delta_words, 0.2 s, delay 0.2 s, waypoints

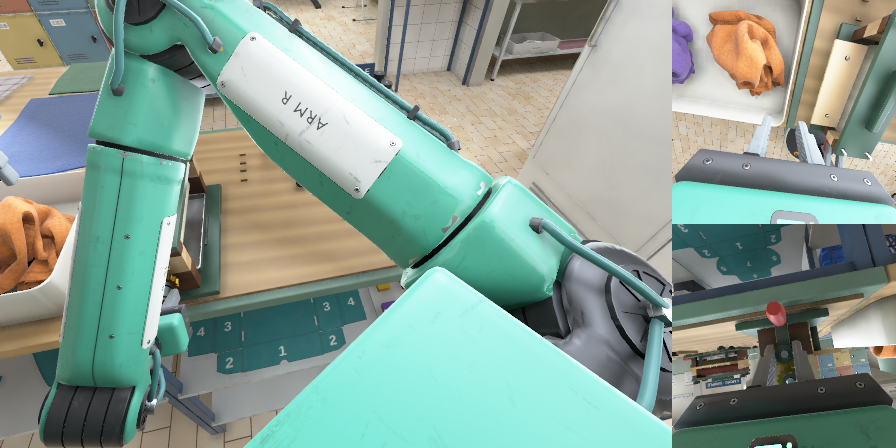R -272 464 264, -20 50 84, -97 0 -23, 23. L -482 295 359, 0 100 1, 98 0 22, 34. Base. Head -44 47. Camera 534, 0 74 68, 100 0 0

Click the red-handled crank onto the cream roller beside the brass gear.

R left 2 away 7 cw 1 close 23 L right 0 tipaway 0 B500500500
